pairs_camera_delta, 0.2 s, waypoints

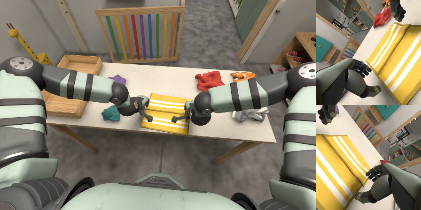R 140 44 687, -1 52 85, 9 -85 52, 50, tips 13 8 105, 18 71 105, 4 71 105, -11 71 102. L -67 21 700, 0 52 86, -31 81 -49, 42, tips 12 -12 104, 18 -66 105, 3 -66 105, -11 -67 102. Base. Head 5 58. Camera 686, 0 -53 -85

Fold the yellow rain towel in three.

R: position x=-3 y=+19 z=+5 rotation rx=+0.4 ry=+0.2 rz=+0.4 grip=-14 thumb thumb_x=+0 thumb_y=+7 thumb_z=+0 index index_x=+0 index_y=-7 index_z=+0 middle middle_x=+0 middle_y=-5 middle_z=+0 ring ring_x=+0 ring_y=-7 ring_z=+0 | L: position x=+4 y=+17 z=+7 rotation rx=+1.0 ry=+0.2 rz=-0.8 grip=-9 thumb thumb_x=+0 thumb_y=-5 thumb_z=+0 index index_x=+0 index_y=+5 index_z=+0 middle middle_x=+0 middle_y=+5 middle_z=+0 ring ring_x=+0 ring_y=+5 ring_z=+0 | base forward=+0 left=+0 turn_left=+0.0
